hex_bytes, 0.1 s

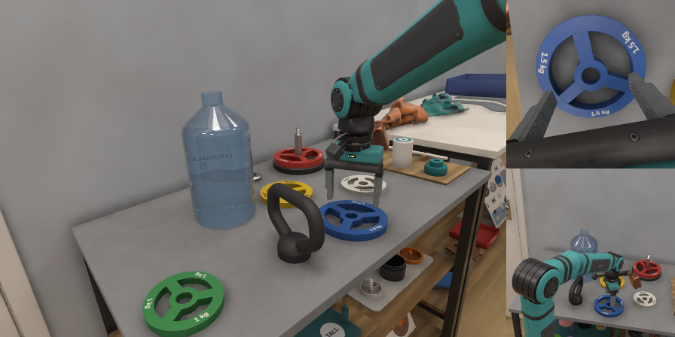R 200 330 647, 0 100 0, -86 0 50, 90. Base. Camera 394, -3 35 94, 100 7 0

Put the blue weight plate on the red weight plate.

80A7FD8738008008002D9800800800
